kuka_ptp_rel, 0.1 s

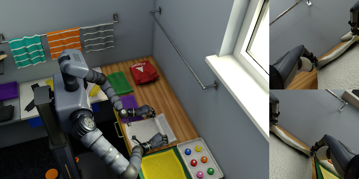R joints 48 45 -103 96 -62 -58 131, 565 -154 850, 74 21 -64, 62 17 77, 0, tips 15 40 125, 22 52 126, 4 52 126, -12 47 122, -27 49 109. L joints 34 29 -85 93 -58 -63 109, 557 49 850, 76 -12 -63, -63 10 -77, 0, tips 16 -38 125, 22 -52 126, 3 -50 126, -12 -47 122, -28 -49 109. Torso joints 750. Base. Camera 119 -1082 2397, 18 67 -73, 97 -26 -1

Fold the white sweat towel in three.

R: PTP_REL {A1 -0.69, A2 0.02, A3 -0.06, A4 0.00, A5 -0.67, A6 -0.68, A7 0.38}
L: PTP_REL {A1 -0.59, A2 -0.14, A3 -0.23, A4 -0.39, A5 -1.42, A6 -0.51, A7 0.98}
